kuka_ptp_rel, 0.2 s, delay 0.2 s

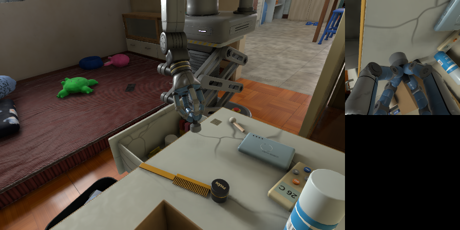R joints -23 68 105 -45 -37 8, 398 270 254, 31 60 -74, 34 66 67, 10, tips 0 -7 118, 10 0 123, 0 16 122, -10 0 123. Torso joints 30. Camera 748 563 560, -57 -62 -54, -71 70 -6

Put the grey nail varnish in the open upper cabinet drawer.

PTP_REL {A1 0.10, A2 -0.34, A3 0.43, A4 -0.03, A5 -0.07, A6 -0.09}
GRIP(0.0)
